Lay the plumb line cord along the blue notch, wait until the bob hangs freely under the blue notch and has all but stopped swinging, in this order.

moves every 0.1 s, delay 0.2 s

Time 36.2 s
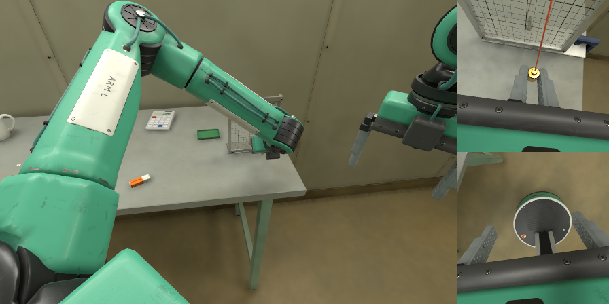C537 R568566319500600499579500439110e625517246 L529616405491572569599500513015e456525364

L498500516
L499499511501500500500
L499498505
L499498501
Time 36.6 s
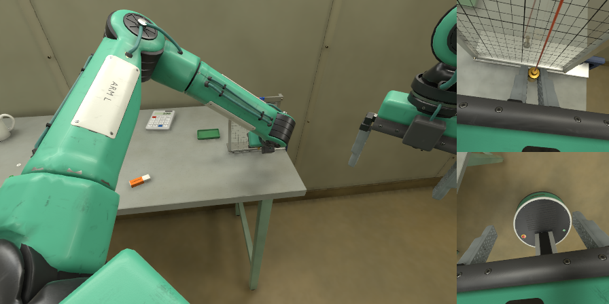C537 R568566319500600499579500439110e625517246 L527618415491571570599500513015e455528365

hold
hold
hold
L500499499500500500513
hold
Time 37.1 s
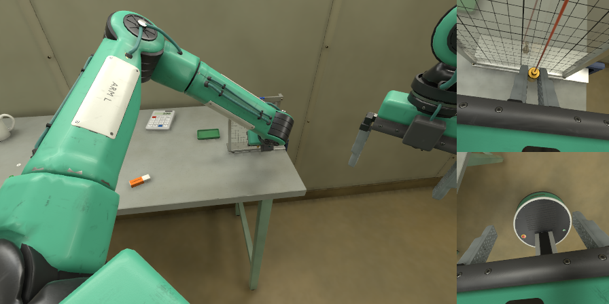C537 R568566319500600499579500439110e625517246 L527618417491571570599500513015e455528366

hold
hold
L501498497500500500515
L502495489499500500500
